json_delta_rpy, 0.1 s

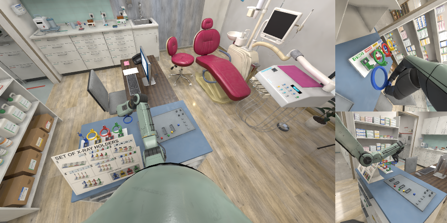R 656 332 183, 44 19 -88, -35 94 3, 3, tips 19 39 149, 22 70 151, 8 53 84, -14 49 74. Base. Camera 107 2 895, 64 2 -77, 3 -100 0

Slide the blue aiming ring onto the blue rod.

{"arm": {"position": {"x": -10.3, "y": 21.7, "z": 2.1}, "grip": 0.00}}
